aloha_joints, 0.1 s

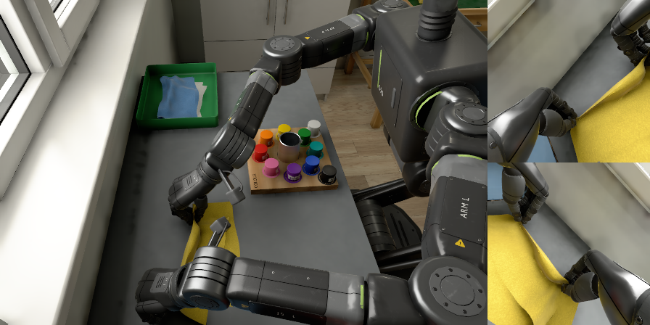R joints 97 -22 -92 48 54 -67 64, 586 239 23, 0 0 -100, 97 24 0, 0, tips 14 36 125, 20 50 125, 3 50 126, -13 47 122, -28 49 109. L joints 98 67 -92 81 90 -46 -1, 614 423 24, 0 0 -100, -97 26 0, 0, tips 16 -41 125, 24 -52 126, 4 -46 125, -13 -47 122, -28 -49 109. Torso joints 151. Base. Camera 476 671 687, -1 -67 -74, -100 1 0
[1.710, 1.166, -1.612, 1.412, 1.572, -0.806, -0.024, 0.00, 0.016, -0.041, 0.125, 0.024, -0.052, 0.126, 0.004, -0.046, 0.125, -0.013, -0.047, 0.122, -0.028, -0.049, 0.109, 1.692, -0.385, -1.609, 0.836, 0.937, -1.174, 1.114, 0.00, 0.014, 0.036, 0.125, 0.020, 0.050, 0.125, 0.003, 0.050, 0.126, -0.013, 0.047, 0.122, -0.028, 0.049, 0.109, 0.151, 0.000, 0.000, 0.000]

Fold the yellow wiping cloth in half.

[1.710, 1.165, -1.612, 1.411, 1.571, -0.807, -0.024, 0.00, 0.019, -0.070, 0.110, 0.019, -0.033, 0.118, 0.005, -0.039, 0.121, -0.013, -0.046, 0.122, -0.028, -0.049, 0.109, 1.692, -0.384, -1.609, 0.839, 0.936, -1.175, 1.117, 0.00, 0.019, 0.067, 0.111, 0.019, 0.033, 0.118, 0.005, 0.042, 0.122, -0.013, 0.047, 0.122, -0.028, 0.048, 0.109, 0.151, 0.000, 0.000, 0.000]
